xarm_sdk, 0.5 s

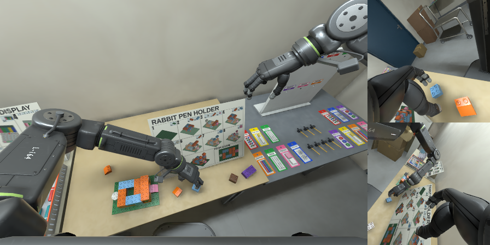R 449 -219 422, 0 0 -100, 6 100 0, 51, tips 13 8 105, 20 71 105, 6 71 105, -8 34 55, -18 33 50. L 310 -22 78, -1 2 -100, 33 94 2, 51, tips 13 -8 104, 20 -71 105, 5 -71 105, -9 -34 55, -18 -34 49. Base. Head 0 52. Camera 130 -1 702, 62 0 -79, 0 -100 0
right.set_servo_cartesian([448.8, -219.2, 421.8, 179.9, 0.0, 176.4])
right.set_gripper_position(540)
right.move_thumb(12.8, 7.5, 104.6)
right.move_index(19.6, 71.2, 105.1)
right.move_middle(5.5, 71.5, 105.3)
right.move_ring(-8.4, 33.6, 55.4)
right.move_little(-18.1, 32.6, 49.9)
left.set_servo_cartesian([310.4, -22.1, 78.4, 178.9, -0.8, 160.4])
left.set_gripper_position(540)
left.move_thumb(12.6, -7.6, 104.3)
left.move_index(20.1, -71.4, 105.3)
left.move_middle(5.1, -71.5, 105.1)
left.move_ring(-8.7, -34.3, 55.2)
left.move_little(-18.3, -33.5, 49.3)
base.move(0.0, 0.0, 0.0)
head.move(0.0, 51.6)

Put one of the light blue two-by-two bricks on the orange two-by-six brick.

right.set_servo_cartesian([448.5, -219.1, 421.8, 179.8, 0.0, 176.4])
right.set_gripper_position(543)
right.move_thumb(13.0, 7.7, 104.6)
right.move_index(20.4, 71.8, 105.4)
right.move_middle(5.5, 71.3, 105.2)
right.move_ring(-8.4, 33.6, 55.6)
right.move_little(-17.5, 32.8, 49.1)
left.set_servo_cartesian([312.9, -61.8, 45.5, 179.5, -0.8, 154.9])
left.set_gripper_position(544)
left.move_thumb(12.7, -7.8, 104.2)
left.move_index(20.2, -71.9, 105.4)
left.move_middle(5.2, -71.3, 105.1)
left.move_ring(-8.7, -34.3, 55.3)
left.move_little(-18.4, -33.5, 49.0)
base.move(0.0, -0.1, 0.0)
head.move(0.2, 51.7)
